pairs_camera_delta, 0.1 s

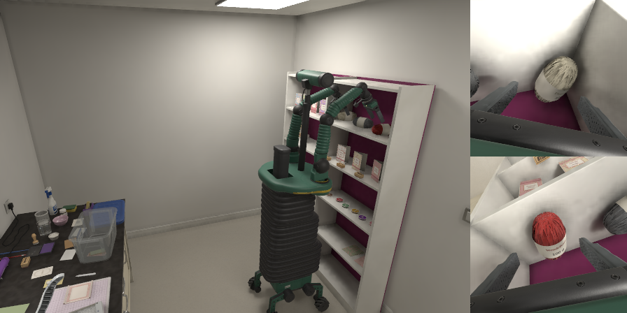R 986 -263 1970, 57 74 35, -11 -36 93, 110. L 903 -387 2345, 56 50 67, -22 -69 69, 110. Base. Camera 1210, 1 -94 -35

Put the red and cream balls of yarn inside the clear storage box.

R: position x=+4 y=+3 z=+2 rotation rx=+0.0 ry=-0.1 rz=+0.2 | L: position x=+5 y=+2 z=+3 rotation rx=-0.1 ry=+0.0 rz=+0.2 | base forward=-1 left=+0 turn_left=+0.0
